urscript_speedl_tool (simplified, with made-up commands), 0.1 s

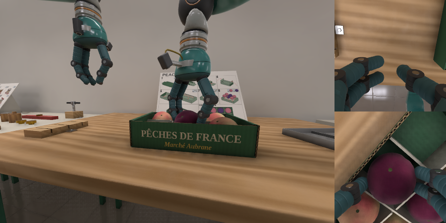R 52 45 267, -3 100 3, -57 -5 82, 57, tips 0 -36 145, 12 38 147, -12 38 147. L -208 -55 326, 0 100 1, 98 0 -21, 15, tips 0 17 146, 12 -16 147, -12 -15 147. Base. Camera 117, 0 12 99, 100 0 0

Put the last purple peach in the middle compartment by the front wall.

right: speedl(in_tool([0.000, 0.000, 0.000, 0.00, 0.00, 0.00]), a=5)
right: rq_move(168)
right: set_thumb([0.000, -0.040, 0.005])
right: set_index([0.000, 0.035, 0.005])
right: set_middle([0.000, 0.035, 0.005])
left: speedl(in_tool([0.000, 0.000, 0.000, 0.00, 0.00, 0.00]), a=5)
left: rq_move(224)
left: set_thumb([0.000, 0.000, 0.000])
left: set_index([0.000, 0.000, 0.000])
left: set_middle([0.000, 0.000, 0.000])
set_base([0.000, 0.000, 0.00])
